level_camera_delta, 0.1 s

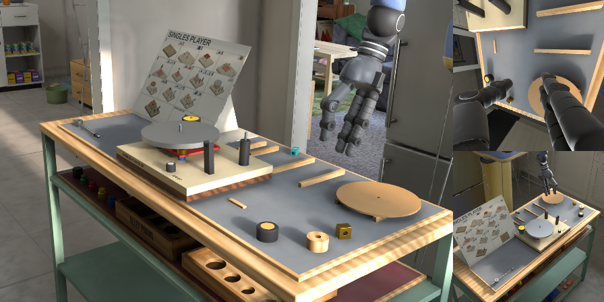R 251 356 1118, -33 92 -22, 74 40 55, 55, tips 0 -43 177, 15 36 192, -15 35 192. Base. Camera 500, 1 33 94, 100 -3 0

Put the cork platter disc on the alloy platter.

R536522481511504483499t500500500i500500500m500499500 B500500500
